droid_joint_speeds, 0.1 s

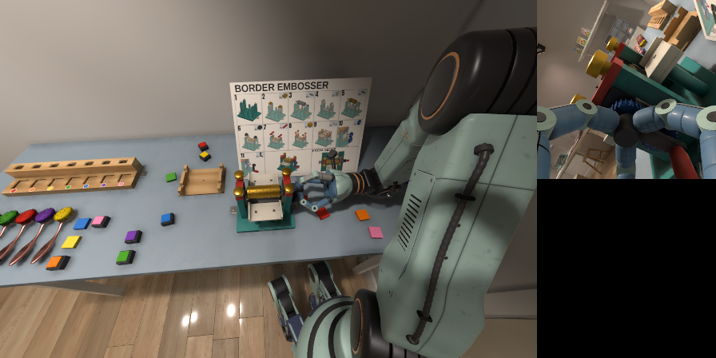R joints 39 20 133 68 104 11, 310 20 96, 23 97 0, 1 0 -100, 15, tips 0 -16 132, 14 7 131, -14 8 132. Torso joints 72. Base. Camera 77 185 507, 57 -20 -80, -34 -94 0

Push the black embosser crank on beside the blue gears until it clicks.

[0.04, 0.01, -0.01, -0.04, 0.02, 0.00, 1.00, 0.000, 0.000, 0.000, 0.000, 0.000, 0.000, 0.000, 0.000, 0.000, 0.000, 0.000, 0.000, 0.00]
